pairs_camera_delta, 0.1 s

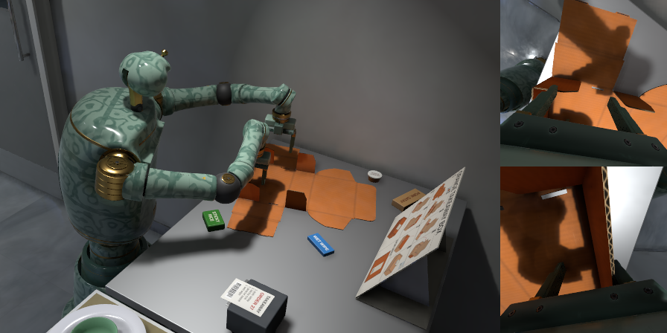R 9 46 1719, -5 78 63, -97 -19 15, 70. L 104 -75 1786, -7 83 55, 97 18 -15, 93. Base. Camera 980, 6 -84 -54

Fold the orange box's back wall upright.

R: position x=-1 y=+6 z=+5 rotation rx=-0.1 ry=-0.2 rz=+0.4 | L: position x=-1 y=+7 z=+6 rotation rx=-0.1 ry=+0.5 rz=-0.5 grip=+1 | base forward=+0 left=+0 turn_left=+0.0
